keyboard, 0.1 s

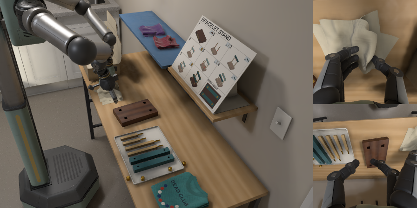R -189 907 1204, 24 97 10, -41 1 91, 26, tips 0 -23 145, 23 102 130, 0 21 146, -23 103 129. L -266 1066 1560, 1 100 0, -26 0 96, 30, tips 0 25 145, 23 -23 147, 0 -23 146, -23 -23 147. Base. Camera 1113, 2 61 79, 100 -3 0

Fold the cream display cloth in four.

L> a1 r7 x1
